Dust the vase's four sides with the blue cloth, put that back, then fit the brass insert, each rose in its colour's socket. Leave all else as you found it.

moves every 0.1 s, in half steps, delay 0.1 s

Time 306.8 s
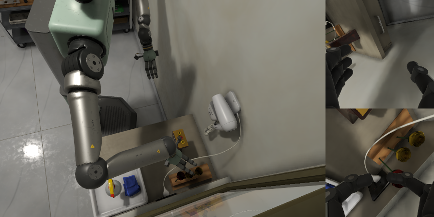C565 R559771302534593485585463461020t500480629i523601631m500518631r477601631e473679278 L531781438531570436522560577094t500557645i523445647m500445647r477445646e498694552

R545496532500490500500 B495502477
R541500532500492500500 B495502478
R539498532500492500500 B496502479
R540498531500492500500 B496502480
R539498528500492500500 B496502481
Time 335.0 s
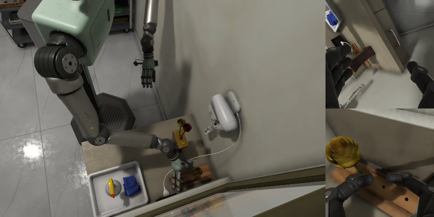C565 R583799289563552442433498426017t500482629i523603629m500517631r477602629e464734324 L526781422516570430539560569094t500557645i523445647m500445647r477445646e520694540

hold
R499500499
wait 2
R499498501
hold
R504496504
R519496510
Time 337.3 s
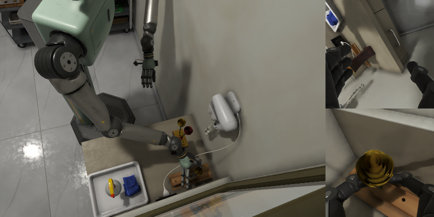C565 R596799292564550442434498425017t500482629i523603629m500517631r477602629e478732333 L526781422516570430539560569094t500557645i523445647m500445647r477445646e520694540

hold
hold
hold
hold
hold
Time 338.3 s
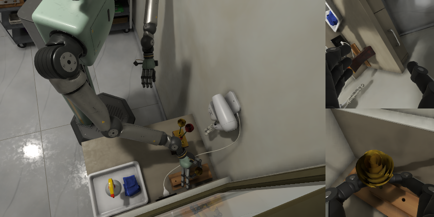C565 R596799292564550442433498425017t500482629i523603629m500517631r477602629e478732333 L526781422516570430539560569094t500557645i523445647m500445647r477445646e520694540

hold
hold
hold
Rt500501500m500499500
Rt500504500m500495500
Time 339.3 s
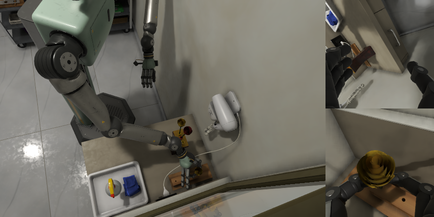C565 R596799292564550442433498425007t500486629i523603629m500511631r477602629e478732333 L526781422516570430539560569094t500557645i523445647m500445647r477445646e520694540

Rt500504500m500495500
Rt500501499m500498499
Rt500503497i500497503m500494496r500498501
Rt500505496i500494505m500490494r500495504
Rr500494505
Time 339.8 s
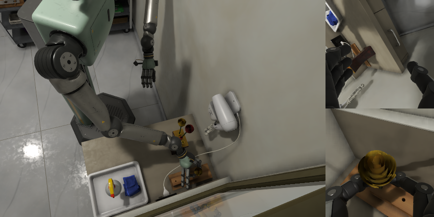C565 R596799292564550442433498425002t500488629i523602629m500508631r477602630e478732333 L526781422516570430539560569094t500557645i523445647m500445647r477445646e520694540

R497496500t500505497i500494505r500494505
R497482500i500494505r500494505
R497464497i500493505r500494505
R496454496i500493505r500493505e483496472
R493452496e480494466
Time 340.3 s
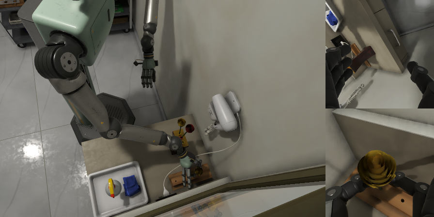C565 R596795292564550442433498425000t500489629i523593637m500507630r477594637e476732331 L526781422516570430539560569094t500557645i523445647m500445647r477445646e520694540

R481448490503496500500i500495503r500497502e461496457
R467444485504490499500r500497502
R459444482504484499500
R462448491503482500500i500496502
R468450502503476500500
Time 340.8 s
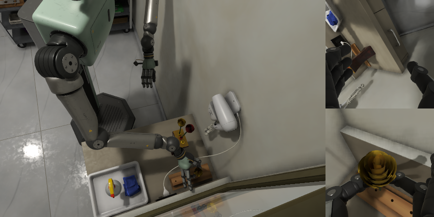C565 R590782289568551447439500421000t500489629i523586641m500507630r477587641e462731318 L526781422516570430539560569094t500557645i523445647m500445647r477445646e520694540

R475456515506468500500e443478453
R476458519506464500500i500497502e447472451
R476460522506464500500e455470457
R478460523506464500500
R479458524506462500500
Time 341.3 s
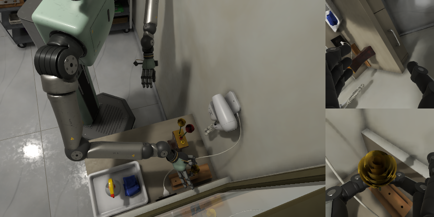C565 R583770293580553470463503407000t500489629i523582644m500507630r477587642e447725305 L526781422516570430539560569094t500557645i523445647m500445647r477445646e520694540

R479462524506462500500i500501499r500501499
R481462523506464500500
R483464526506464500500i500501499r500500499
R486466529506464500500i500499500r500497501
R489466528506462500500i500498501r500496502
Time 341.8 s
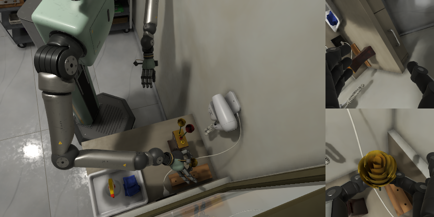C565 R578760300585553501496507400000t500489629i523582644m500507630r477587641e440716296 L526781422516570430539560570094t500557645i523445647m500445647r477445646e520694540

R491468530506462500500i500497501r500494503
R491470533507464501500e520470483
R494474535507464501500i500497501r500495502
R496474535506464500500
R498478534506464500500
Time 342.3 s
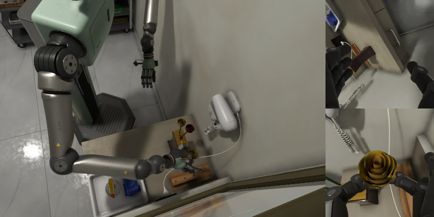C565 R575752309579553532530512405000t500489629i523578645m500507630r477580644e443708291 L526781422516570430539560570094t500557645i523445647m500445647r477445646e520694540

R499476535506464500500
R498478537506464500500
R498480540504474501500
R498484542503484500500
R496498535500492500500
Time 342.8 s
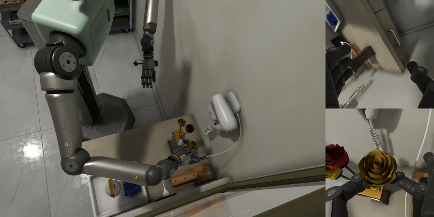C565 R575747321564551557558517420000t500489629i523578645m500507630r477578645e454704291 L526781422516570430539560570094t500557645i523445647m500445647r477445646e520694540

R496512524
R495514514
R497506506
hold
hold
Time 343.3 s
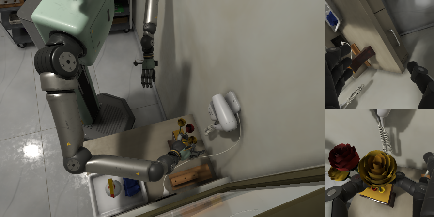C565 R574749325563551559560517422000t500489629i523578645m500507630r477578645e454706292 L526781422516570430539560570094t500557645i523445647m500445647r477445646e520694540

hold
hold
R497496503
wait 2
R499506501500500497500
R500512503
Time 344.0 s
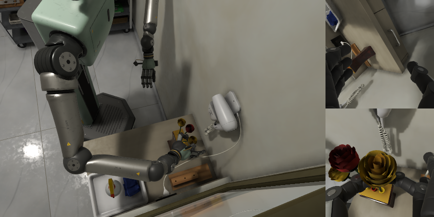C565 R575749325563551559560517422000t500489629i523578645m500507630r477578645e454706292 L526781422516570430539560570094t500557645i523445647m500445647r477445646e520694540

R499518504499500499500
R499520504
R497522506
R496520507
R496522507
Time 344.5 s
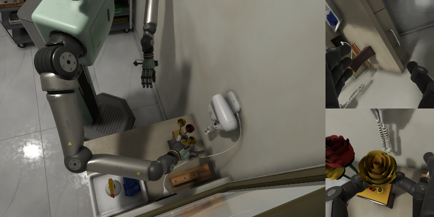C565 R575754326563551558560516421000t500489629i523578645m500507630r477578645e454708293 L526781422516570430539560570094t500557645i523445647m500445647r477445646e520694540

R496524507
R496524507
R496522504
R497512503
R497502503
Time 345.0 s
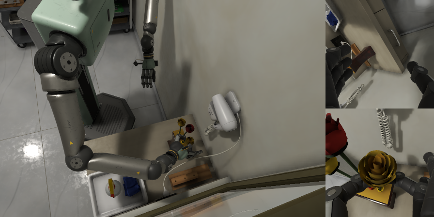C565 R574761327563551558560516422000t500489629i523578645m500507630r477578645e454711295 L526781422516570430539560570094t500557645i523445647m500445647r477445646e520694540

hold
hold
Rt500504498m500494497
Rt500501499m500498499
Rt500499500m500501500
hold
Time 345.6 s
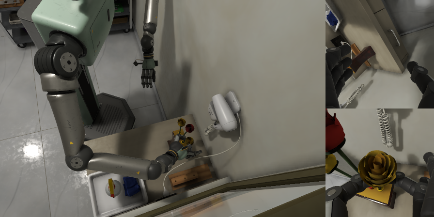C565 R574761327563551558560516421000t500489629i523578645m500507631r477578645e454711295 L526781422516570430539560570094t500557645i523445647m500445647r477445646e520694540

Rt500499500
Rt500499500m500501500
Rt500497499m500503499
Rt500492500i500508496m500509499r500508496
Rt500490500i500516491m500511499r500514492
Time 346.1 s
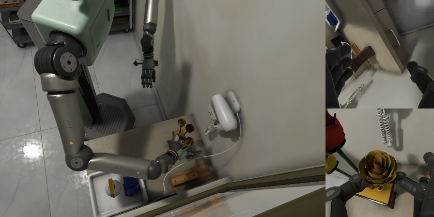C565 R574761327563551558560516421005t500487629i523578645m500509631r477578645e454711295 L526781422516570430539560570094t500557645i523445647m500445647r477445646e520694540

Rt500490501i500517491m500510500r500514492
Rt500494500i500516490r500513491
Ri500511492r500510493
Rt500500499i500507494r500508494
Rt500501500
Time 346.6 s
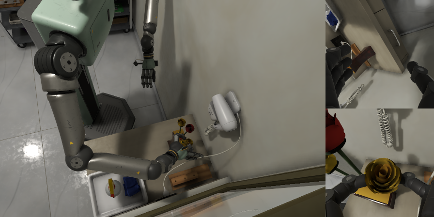C565 R574761327563551558560516421027t500477629i523599632m500521630r477597633e454711295 L526781422516570430539560570094t500557645i523445647m500445647r477445646e520694540

R496498499r500504497
R479500488i500503497
R460500475r500502498
R446500467r500501499
R437500467e446478478
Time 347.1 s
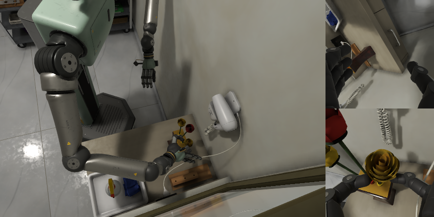C565 R570761325563551558560515421026t500478629i523601631m500521630r477602630e450710293 L526781422516570430539560569094t500557645i523445647m500445647r477445646e520694540

R425494474494510500500
R412488482487522504500
R401482488483530506500e386412465
R398478490483532506500e409360456
R397478495483532506500e441330460
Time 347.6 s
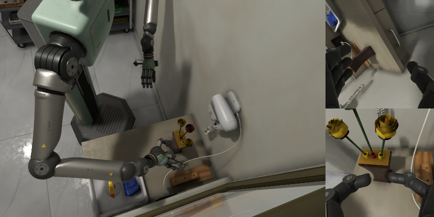C565 R549760317569557544548510413026t500478629i523600631m500521630r477603629e426697286 L526781422516570430539560570094t500557645i523445647m500445647r477445646e520694540

R404480499486530506500
R422482500489524503500
R443486498492518503500
R469492498496510501500
R489496500
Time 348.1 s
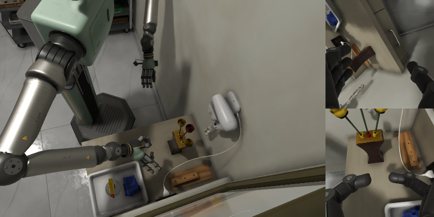C565 R526756315574564519524501403026t500478629i523600631m500521630r477603629e421657279 L526781422516570430539560570094t500557645i523445647m500445647r477445646e520694540

R497498500499500499500
hold
hold
hold
hold
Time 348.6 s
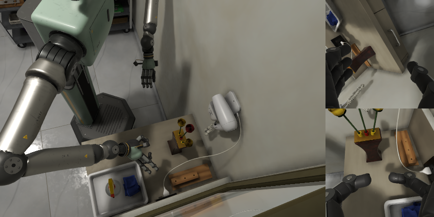C565 R525756314575564517522500403026t500478629i523600631m500521630r477603629e421656279 L526781422516570430539560570094t500557645i523445647m500445647r477445646e520694540

hold
hold
hold
hold
hold
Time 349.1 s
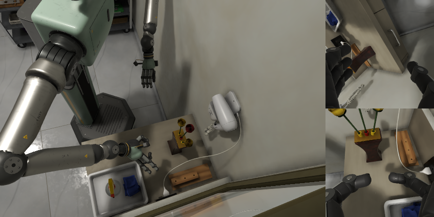C565 R525755314575564517522500403026t500478629i523600631m500521630r477603629e421656279 L526781422516570430539560570094t500557645i523445647m500445647r477445646e520694540

done
